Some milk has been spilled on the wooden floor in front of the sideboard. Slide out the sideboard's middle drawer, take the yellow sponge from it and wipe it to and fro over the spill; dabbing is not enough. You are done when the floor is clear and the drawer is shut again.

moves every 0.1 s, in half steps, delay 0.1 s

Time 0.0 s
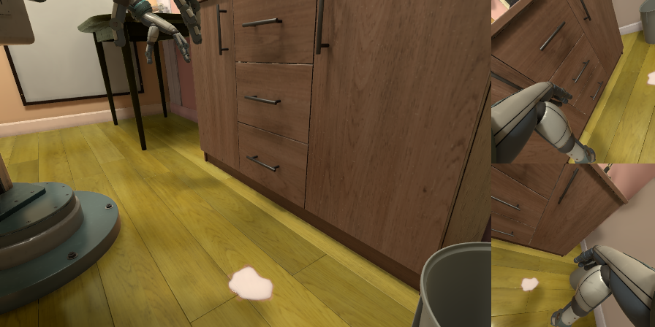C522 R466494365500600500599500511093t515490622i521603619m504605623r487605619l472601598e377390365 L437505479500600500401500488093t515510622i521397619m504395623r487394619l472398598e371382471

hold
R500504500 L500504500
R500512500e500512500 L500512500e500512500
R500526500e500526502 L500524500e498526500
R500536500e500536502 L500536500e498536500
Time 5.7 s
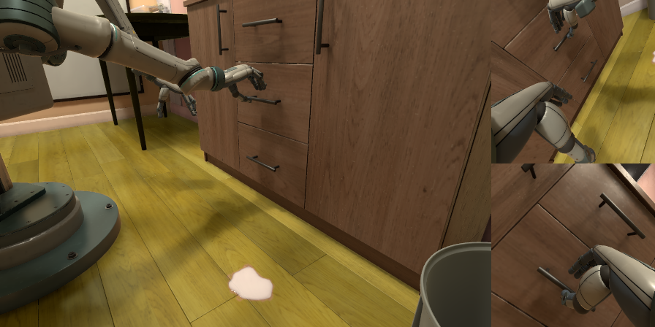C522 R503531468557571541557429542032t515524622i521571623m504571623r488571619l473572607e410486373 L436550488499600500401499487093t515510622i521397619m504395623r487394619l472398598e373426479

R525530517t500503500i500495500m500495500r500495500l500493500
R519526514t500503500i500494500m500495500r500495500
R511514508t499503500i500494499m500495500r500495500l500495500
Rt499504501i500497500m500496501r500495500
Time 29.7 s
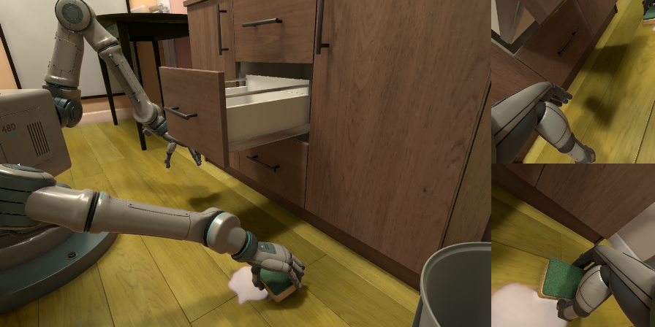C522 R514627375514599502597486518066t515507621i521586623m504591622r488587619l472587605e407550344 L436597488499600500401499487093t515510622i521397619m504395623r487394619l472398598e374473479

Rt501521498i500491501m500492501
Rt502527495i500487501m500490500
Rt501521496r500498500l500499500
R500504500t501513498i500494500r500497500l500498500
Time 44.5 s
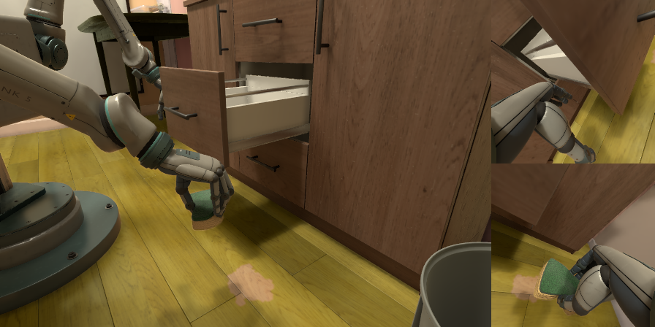C522 R480567363516599503597484517032t517515623i522563623m504563623r487558620l472556607e388477317 L436551488499600500401499487093t515510622i521397619m504395623r487394619l472398598e372428479

Re500492500 Le504492501
hold
hold
hold
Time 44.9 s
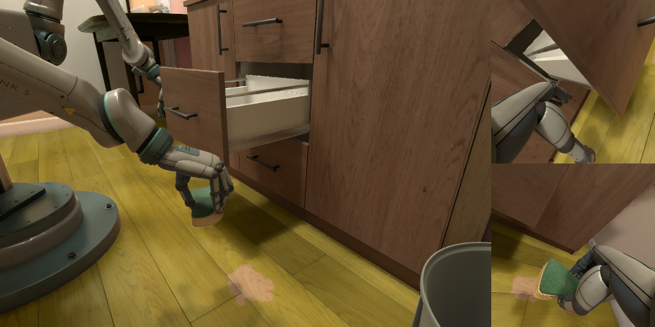C522 R480566363516599503597484517032t517515623i522563623m504563623r487558620l472556607e389475317 L436550488499600500401499487093t515510622i521397619m504395623r487394619l472398598e374426479

hold
R505474503
R511446506500498502500
R516420510
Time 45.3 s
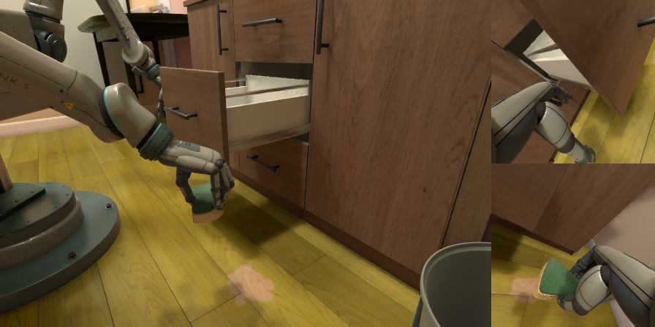C522 R481562364515599503597484518032t517515623i522563623m504563623r487558620l472556607e389474317 L436550488499600500401499487093t515510622i521397619m504395623r487394619l472398598e374426479

R520404510500498502500
R522394511499498504500
R524390511e486444528
R522392513499498504500e484480499
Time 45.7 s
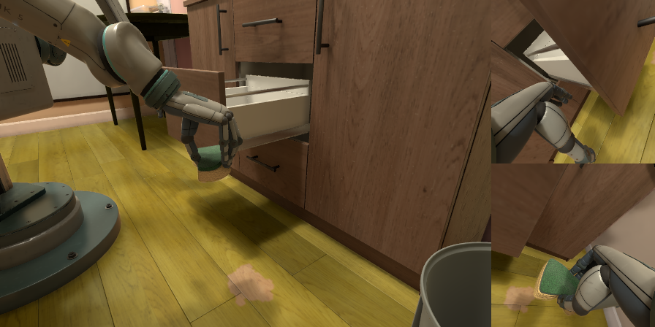C522 R485541366514599502597486519032t517515623i522563623m504563623r487558620l472556607e387457326 L436550488499600500401499487093t515510622i521397619m504395623r487394619l472398598e374426479

R520396512e488494491
R521394515501498504500e494494499
R521396517499498504500e500492508
R519400528499496504500
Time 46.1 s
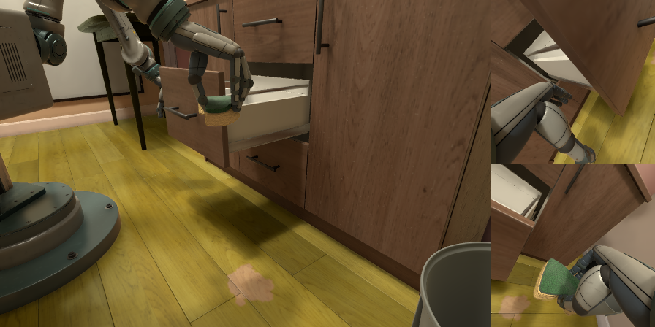C522 R490518369511599503597489521032t517515623i522563623m504563623r487558620l472556607e385453326 L436550488499600500401499487093t515510622i521397619m504395623r487394619l472398598e374425479

R515406544499496506500
R512420568499496506500
R507440585499494506500
R500462598499494506500e525490558
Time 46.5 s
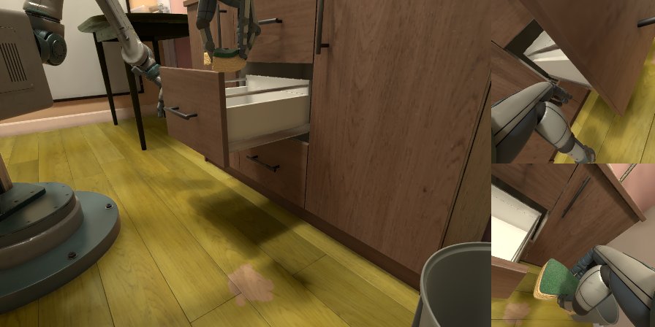C522 R493499381507600502597493524032t517515623i522563623m504563623r487558620l472556607e387450333 L436550488499600500401499487093t515510622i521397619m504395623r487394619l472398598e374425479

R495482603499494504500e525494558
R492492609499492504500e523496564
R490496606499492506500e521500568
R486502607499490506500e521506568
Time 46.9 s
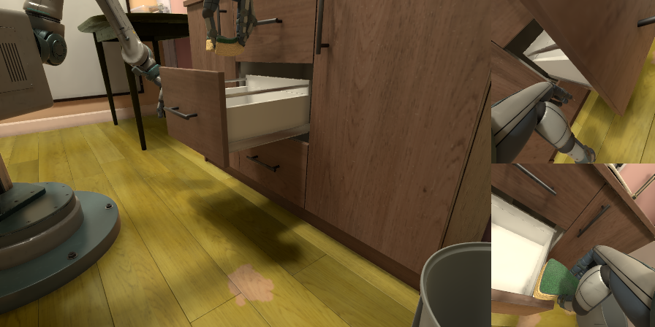C522 R492495404503600501595497530032t517515623i522563623m504563623r487558620l472556607e393448347 L436550488499600500401499487093t515510622i521397619m504395623r487394619l472398598e374425479

R482510607497488505500e519510565
R478516606497484505500e519514563
R476520603497482505500e518518561
R473526603498480508500
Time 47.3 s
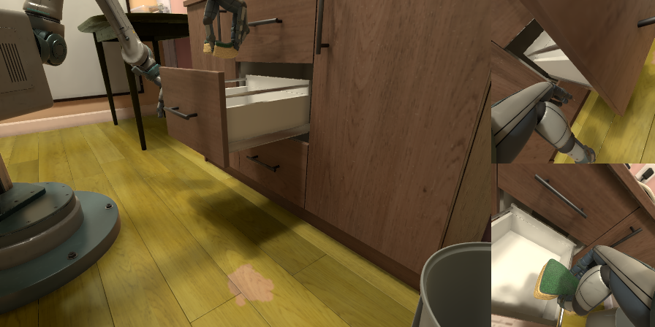C522 R487497427498600499592502539032t517515623i522563623m504563623r487558620l472556607e397450362 L436549488499600500401499487093t515510622i521397619m504395623r487394619l472398598e373426479

R469532598498480508500
R471544592496480507500
R473554582497480505500
R475570570497480505500
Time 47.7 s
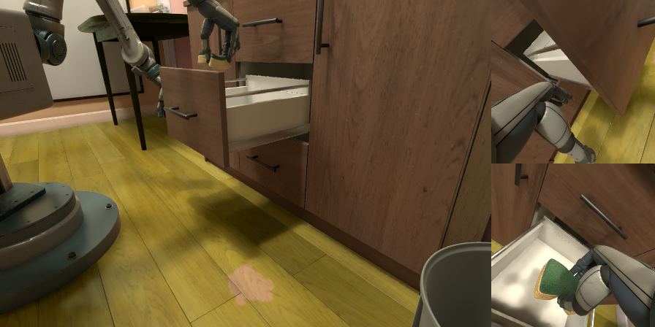C522 R481505448492600495584509553032t517515623i522563623m504563623r487558620l472556607e400456376 L436550488499600500401499487093t515510622i521397619m504395623r487394619l472398598e374425479

R480582557497482504500
R482590545500484502500
R487592534500486502500e516548513
R488586526498488502500
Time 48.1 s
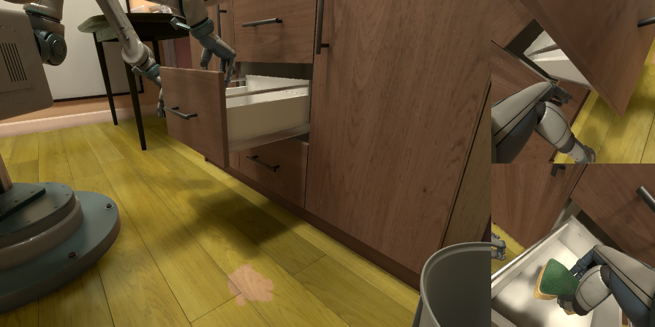C522 R477521459491599493577512562032t517515623i522563623m504563623r487558620l472556607e403465384 L436550488499600500401499487093t515510622i521397619m504395623r487394619l472398598e374425479

R489582522500488502500
R493570513500492500500
R496560507500494500500
R497550504
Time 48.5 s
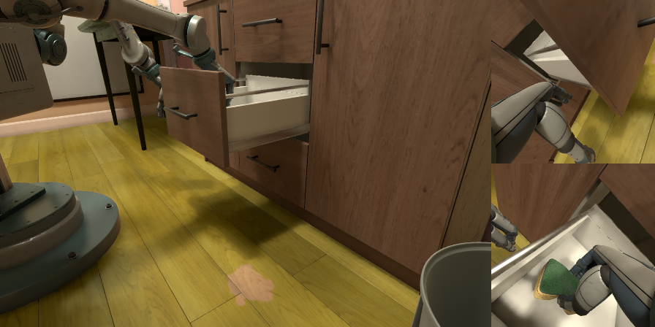C522 R474540463490599491571514569032t517515623i522563623m504563623r487558620l472556607e405474387 L436550488499600500401499487093t515510622i521397619m504395623r487394619l472398598e374425479

R499538504500498500500
R500520502
R500508500
hold
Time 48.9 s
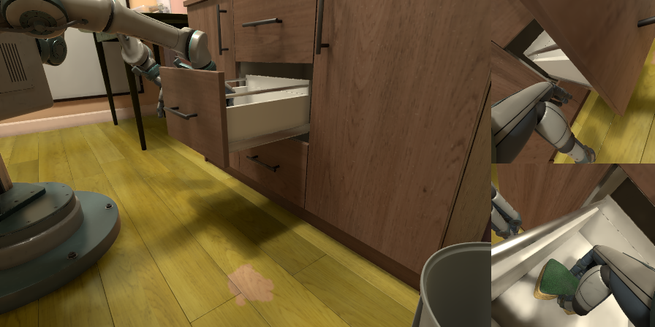C522 R474547464490599491570514570032t517515623i522563623m504563623r487558620l472556607e406478388 L436550488499600500401499487093t515510622i521397619m504395623r487394619l472398598e374426479

hold
R500500500r501498499
R500504500t498504500i500504501m500505501r500507501l498508501
Rt498494499i500519501m500520501r500518501l498524500
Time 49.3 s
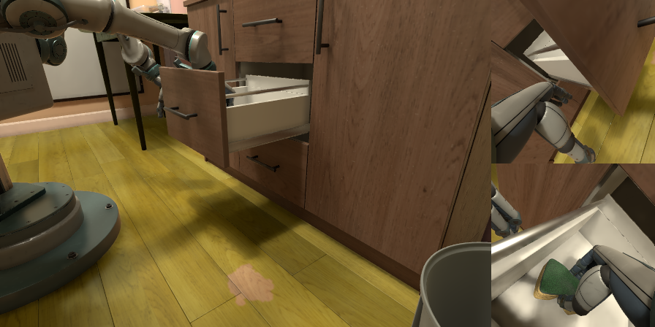C522 R474548464490599491570514570033t517515623i522563623m504563623r487558620l472556607e406478388 L436550488499600500401499487093t515510622i521397619m504395623r487394619l472398598e374426479

R500504500t498487499i499526500m500525500r500528500l499530497
Rt498489498i499525498m501520499r501523499l501524496
Rt499492498m501515498r502517498l502512497
Rt500497499i500506499m500507499r501511498l501508497
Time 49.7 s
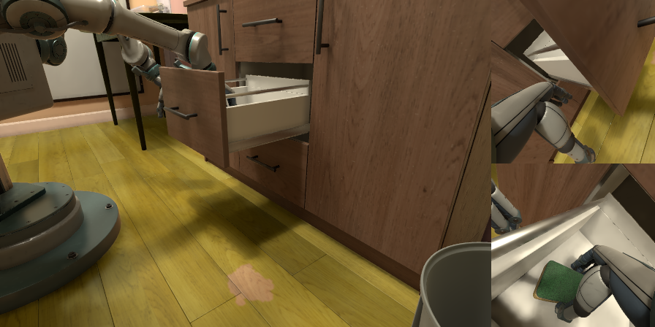C522 R474548464490599490570514570072t515502622i521591623m504588624r487587621l471587605e406479388 L436550488499600500401499487093t515510622i521397619m504395623r487394619l472398598e374426479

R500498500t500501500r500506499l500506498
Ri500499500r499502499
R500494500
R500478500r500499500
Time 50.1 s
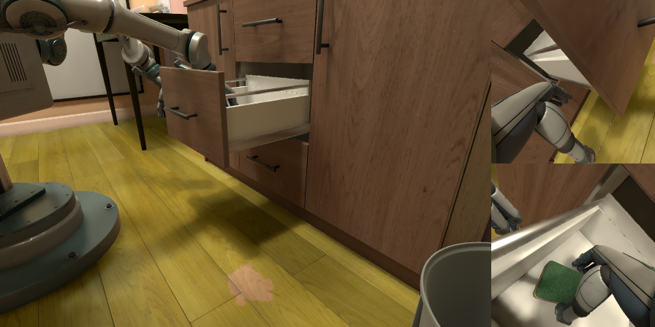C522 R474548464490599491570514570076t515502622i521593622m504593623r488594619l472593603e406479388 L436550488499600500401499487093t515510622i521397619m504395623r487394619l472398598e374426479

R500458500
R500442498500502500500
R501432494500504500500
R504420491500506500500e494470491
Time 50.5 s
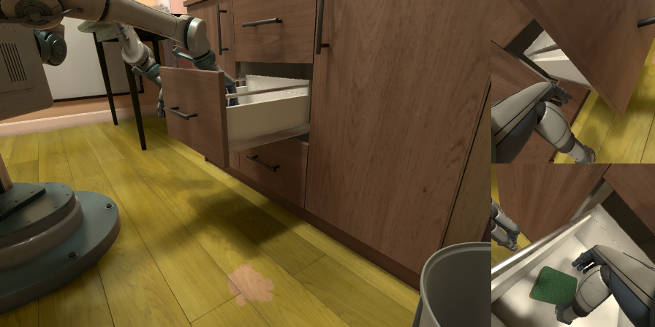C522 R474538464490599491571513569075t515502622i521593622m504593623r488593619l472593603e405475387 L436550488499600500401499487093t515510622i521397619m504395623r487394619l472398598e374426479

R505414487500508500500
R500414480500508500500
R493412474502510498500
R485416462505512495500
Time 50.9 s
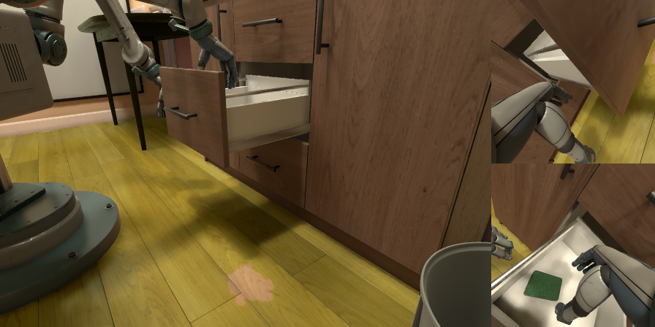C522 R474520460490599492575513565075t515502622i521593622m504593623r488593619l472593603e403466385 L436550488499600500401499487093t515510622i521397619m504395623r487394619l472398598e373426479

R477420452506512491500
R474426450506512491500e470432430
R475436454506510493500
R481454465505508495500
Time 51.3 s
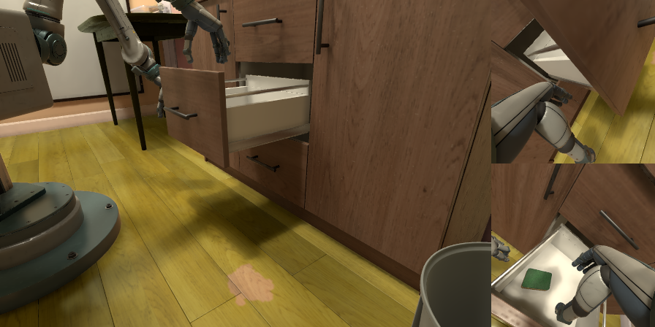C522 R470503450496600497581505558075t515502622i521593622m504593623r488593619l472593603e397451372 L436549488499600500401499487093t515510622i521397619m504395623r487394619l472398598e374425479

R487468475503506496500
R495484487
hold
hold
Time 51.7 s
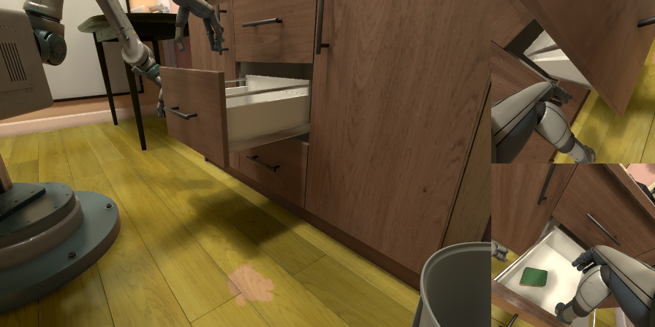C522 R467497446499600499583502555075t515502622i521593622m504593623r488593619l472593603e393444365 L436550488499600500401499487093t515510622i521397619m504395623r487394619l472398598e374425479

R481502486501502496500t500505500i500488501m500495500r500495500l501496502
R458504467504504493500
R440502447506508491500i500490501m500495500r500495500l500496502
R428508436506510489500t500503500i500493500m500495500r500495500l500496501
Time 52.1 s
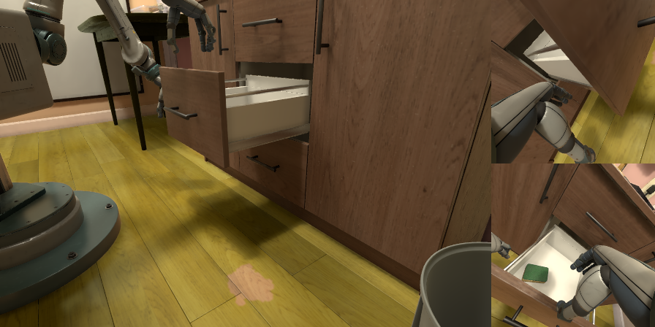C522 R461497441503600501585497553064t515506622i521583623m504589623r488589619l472590604e389440360 L436550488499600500401499487093t515510622i521397619m504395623r487394619l472398598e374425479

R420518432509508486500i500495500m500495500r500495500l500496501e411452438
R421532437509506486500t500502500i500496500m500495500r500495500l500497501e415466446
R440544453507504487500t500503500i500495500m500495500r500495500l500501500e438478467
R461548469507502487500t500504500i500495500m500495500r500495500l500500501e453480498
